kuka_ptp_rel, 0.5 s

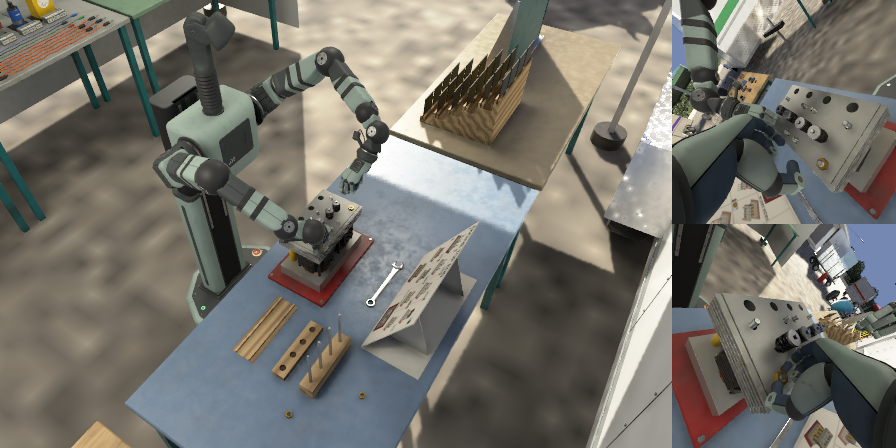R joints 125 15 17 76 -25 -62 -90, 521 -118 199, 0 0 -100, -36 93 0, 6, tips 14 25 91, 15 52 92, 6 36 63, -8 33 55. L joints 132 18 35 80 0 -61 -89, 522 69 281, 0 0 -100, 21 98 0, 15, tips 14 -20 91, 14 -58 91, 5 -37 63, -8 -34 55. Torso joints 723. Base. Camera 1148 -945 1428, -38 56 -74, 84 55 -1

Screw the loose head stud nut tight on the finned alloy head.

R: PTP_REL {A1 4.18, A2 2.11, A3 -1.04, A4 8.08, A5 4.02, A6 11.28, A7 6.54}
R: GRIP(0.0)
R: SET_thumb({thumb_x 0.9, thumb_y 9.2, thumb_z -2.8})
R: SET_index({index_x 1.4, index_y -8.2, index_z -3.6})
R: SET_middle({middle_x 0.8, middle_y 0.0, middle_z -5.4})
R: SET_ring({ring_x 0.0, ring_y 0.2, ring_z -4.6})
L: PTP_REL {A1 0.13, A2 0.04, A3 0.00, A4 0.21, A5 0.02, A6 0.11, A7 0.02}
L: GRIP(14.4)
